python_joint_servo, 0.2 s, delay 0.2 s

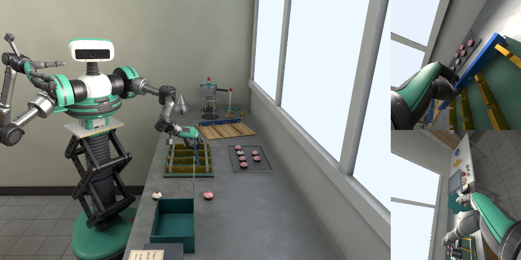R joints 35 59 34 127 75 -89 120, 426 -341 496, 68 73 -4, 66 -63 -40, 96, tips 15 -12 123, 21 106 124, 4 106 125, -13 107 122, -28 104 102. L joints 87 16 -93 66 33 -107 84, 613 191 82, -11 47 -87, -71 -65 -27, 3, tips 15 -38 124, 23 -56 125, 6 -56 125, -10 -43 56, -22 -42 51. Torso joints 271. Base. Camera 1518 -777 660, -64 69 -35, 73 68 0
right.servo_j([0.614, 1.025, 0.594, 2.210, 1.314, -1.545, 2.101])
right.gripper.move(0.096)
right.move_thumb(0.015, -0.012, 0.123)
right.move_index(0.021, 0.106, 0.124)
right.move_middle(0.004, 0.106, 0.125)
right.move_ring(-0.013, 0.107, 0.122)
right.move_little(-0.028, 0.104, 0.102)
left.servo_j([1.511, 0.279, -1.630, 1.159, 0.568, -1.875, 1.472])
left.gripper.move(0.003)
left.move_thumb(0.015, -0.038, 0.124)
left.move_index(0.023, -0.056, 0.125)
left.move_middle(0.006, -0.056, 0.125)
left.move_ring(-0.010, -0.043, 0.056)
left.move_little(-0.022, -0.042, 0.051)
torso.move(0.271)
base.move(0.000, 0.000, 0.000)

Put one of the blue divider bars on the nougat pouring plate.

right.servo_j([0.613, 1.024, 0.595, 2.210, 1.314, -1.545, 2.101])
left.servo_j([1.499, 0.306, -1.627, 1.198, 0.575, -1.852, 1.448])
left.gripper.move(0.000)
left.move_thumb(0.016, -0.053, 0.119)
left.move_index(0.022, -0.049, 0.122)
left.move_middle(0.006, -0.048, 0.121)
left.move_ring(-0.010, -0.044, 0.056)
